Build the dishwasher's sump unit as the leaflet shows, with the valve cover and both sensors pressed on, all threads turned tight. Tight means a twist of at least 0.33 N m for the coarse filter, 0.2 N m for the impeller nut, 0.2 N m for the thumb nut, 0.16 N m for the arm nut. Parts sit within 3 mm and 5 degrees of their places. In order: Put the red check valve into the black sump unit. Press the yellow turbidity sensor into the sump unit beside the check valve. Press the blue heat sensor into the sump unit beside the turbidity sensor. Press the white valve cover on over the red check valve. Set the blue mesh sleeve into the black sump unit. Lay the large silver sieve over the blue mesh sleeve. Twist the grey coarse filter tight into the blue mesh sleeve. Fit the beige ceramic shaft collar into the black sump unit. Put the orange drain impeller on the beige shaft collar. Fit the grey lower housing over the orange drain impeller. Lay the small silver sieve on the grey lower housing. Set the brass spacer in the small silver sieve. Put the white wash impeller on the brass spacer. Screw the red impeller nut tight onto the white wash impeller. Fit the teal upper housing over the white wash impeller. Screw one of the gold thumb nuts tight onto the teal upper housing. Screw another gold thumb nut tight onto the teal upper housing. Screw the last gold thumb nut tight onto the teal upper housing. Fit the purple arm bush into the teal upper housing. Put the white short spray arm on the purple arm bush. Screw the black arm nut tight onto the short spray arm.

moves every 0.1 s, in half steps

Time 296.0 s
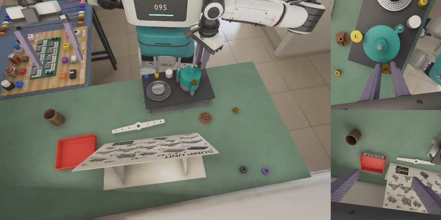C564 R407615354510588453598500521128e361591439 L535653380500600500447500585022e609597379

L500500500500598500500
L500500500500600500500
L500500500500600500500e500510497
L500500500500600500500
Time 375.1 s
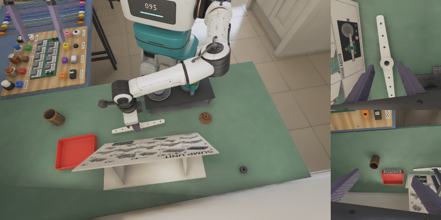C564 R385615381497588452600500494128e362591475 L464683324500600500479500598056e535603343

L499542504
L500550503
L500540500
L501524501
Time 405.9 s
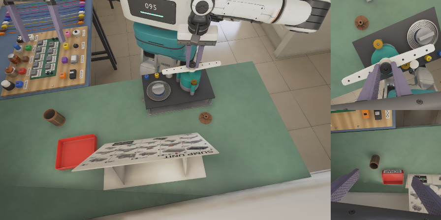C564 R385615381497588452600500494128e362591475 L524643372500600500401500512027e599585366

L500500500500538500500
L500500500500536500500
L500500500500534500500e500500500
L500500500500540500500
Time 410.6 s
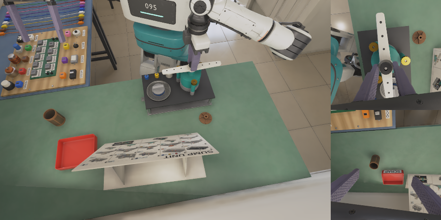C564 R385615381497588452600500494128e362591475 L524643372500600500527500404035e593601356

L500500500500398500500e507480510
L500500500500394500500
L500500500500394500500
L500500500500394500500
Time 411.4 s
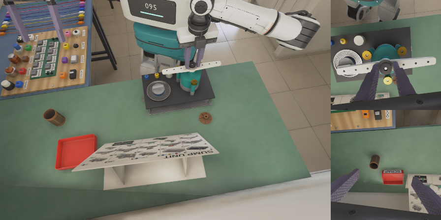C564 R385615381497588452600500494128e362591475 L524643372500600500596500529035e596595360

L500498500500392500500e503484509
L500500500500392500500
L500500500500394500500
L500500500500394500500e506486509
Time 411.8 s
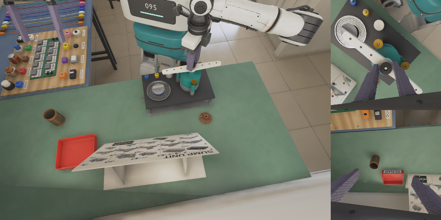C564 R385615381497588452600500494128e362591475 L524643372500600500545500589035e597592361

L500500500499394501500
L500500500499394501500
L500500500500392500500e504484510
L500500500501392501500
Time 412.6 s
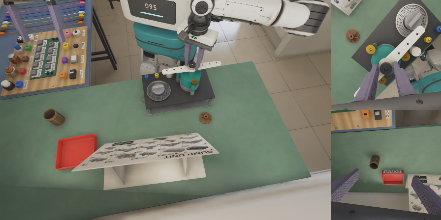C564 R385615381497588452600500494128e362591475 L524643372500600500409500541035e599586365

L499500501500392500500
L500500500500394500500
L500500500500394500500e503484511
L500500500500394500500
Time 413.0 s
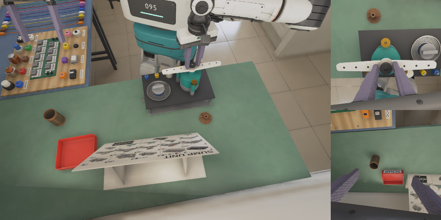C564 R385615381497588452600500494128e362591475 L524643372500600500407500462035e599583367

L500500500500412500500
L500500500500434500480
L500500500500458500500
L500500500500480500500
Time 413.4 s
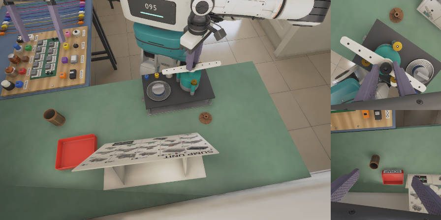C564 R385615381497588452600500494128e362591475 L524643372500600500439500421035e599582369

L500500500500492500500
hold
hold
hold
hold
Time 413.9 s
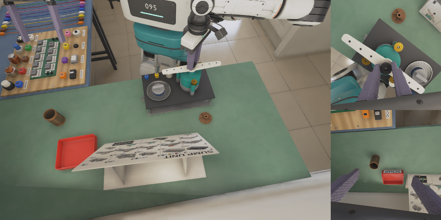C564 R385615381497588452600500494128e362591475 L524643372500600500442500419027e599582369

L500500500500544500500e501500499
L500500500500588500500
L500500500500604500500
L500500500500604500500
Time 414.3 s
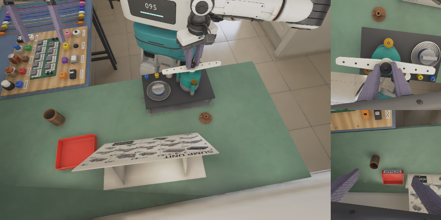C564 R385615381497588452600500494128e362591475 L524643372500600500405500468027e599583367

L500500500500604500500e500512494
L500500500500604500500
L500500500500604500500
L500500500500604500500
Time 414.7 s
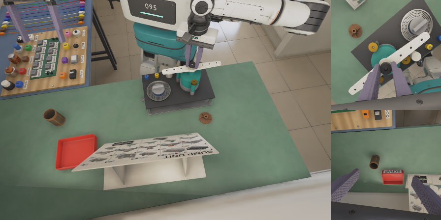C564 R385615381497588452600500494128e362591475 L524643372500600500410500544027e598586365

L500500500500604500500e499510493
L500500500500604500500
L500500500500604500500
L500500500500604500500e497510494
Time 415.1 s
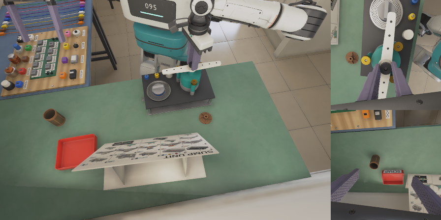C564 R385615381497588452600500494128e362591475 L524643372500600500468500595027e598589363

L500500500500604500500
L500500500500606500500
L500500500500606500500
L500500500500600500500e497508494
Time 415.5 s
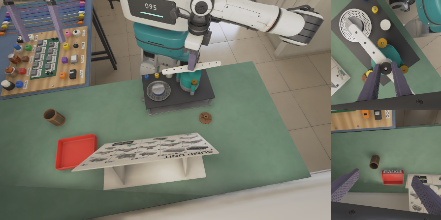C564 R385615381497588452600500494128e362591475 L524643372500600500545500589027e597592362

L500500500500584500500
L500500500500566500500
L500500500500556500500
L500500500500556500500
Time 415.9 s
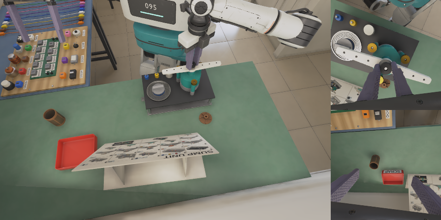C564 R385615381497588452600500494128e362591475 L524643372500600500582500557027e597594361

L500500500500556500500
L500500500500554500500e499502499
L500500500500542500500
L500500500500528500500
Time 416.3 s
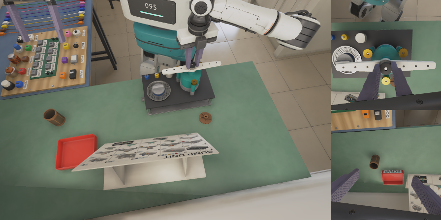C564 R385615381497588452600500494128e362591475 L524643372500600500596500527027e596595360

L500500500500490500500
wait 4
L500500500500498500511
hold
hold
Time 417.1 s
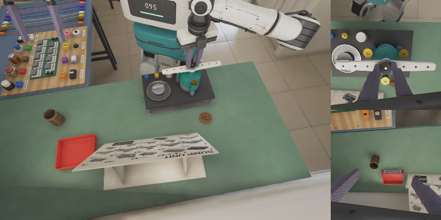C564 R385615381497588452600500494128e362591475 L524643372500600500595500532027e596595360

hold
hold
hold
hold
hold
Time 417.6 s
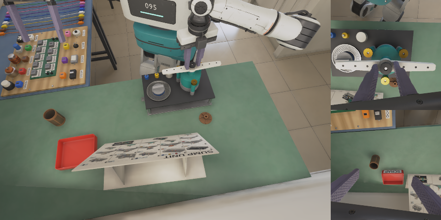C564 R385615381497588452600500494128e362591475 L524643372500600500594500533038e596595360

L501480499
L507460493
L520450475
L534454455
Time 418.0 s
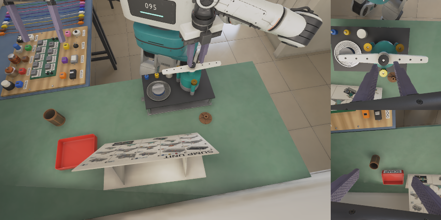C564 R385615381497588452600500494128e362591475 L527635368500600500594500533038e597593361

L549470438
L557488427
L561500423e538524530
L563506421e532516530
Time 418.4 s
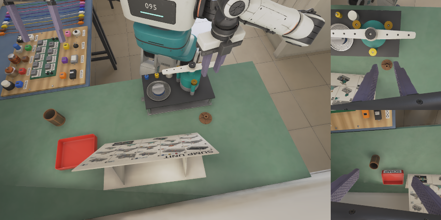C564 R385615381497588452600500494128e362591475 L540632352499600501594500533038e604598367

L561508420e527510527
L561508420e520504523
L561508420e514502517
L561508420e508504509
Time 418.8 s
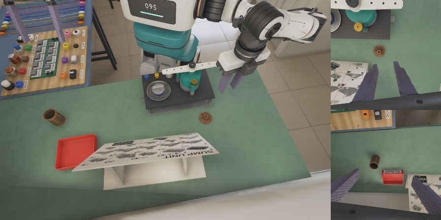C564 R385615381497588452600500494128e362591475 L553634335499600501594500533038e609600372

L560508421e501502501
L560508421
L557508427
L550508437
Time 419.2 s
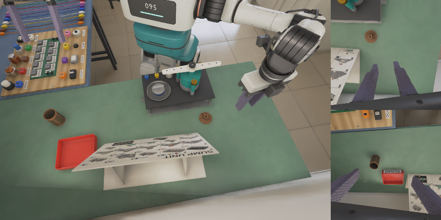C564 R385615381497588452600500494128e362591475 L566635319499600501594500533038e609600371

L537506449
L526504463
L513502479
hold
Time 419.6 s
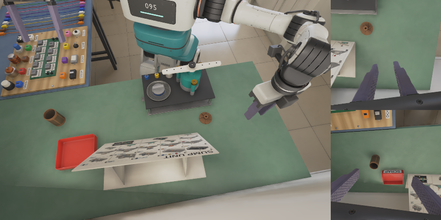C564 R385615381497588452600500494128e362591475 L571636312500600501594500533038e607600370

hold
hold
hold
hold
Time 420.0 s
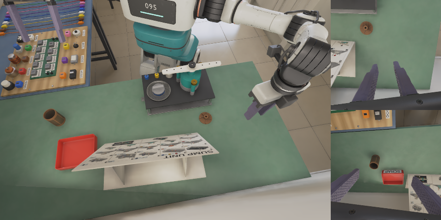C564 R385615381497588452600500494128e362591475 L571636312500600500594500533038e607600370

hold
hold
hold
hold
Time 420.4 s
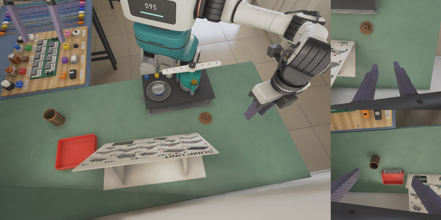C564 R385615381497588452600500494128e362591475 L571636312500600500594500533038e607600370

done
